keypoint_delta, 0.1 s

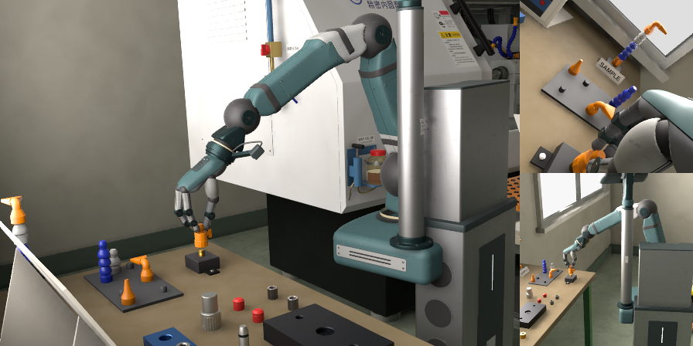R -140 321 1161, 0 100 0, -91 0 -42, 9, tips 15 33 125, 22 56 126, 4 56 125. Base. Camera 415, -1 19 98, 100 5 0

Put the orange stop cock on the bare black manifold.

R500503501492500491507500499t501508498i499494498m500498499 B500500500
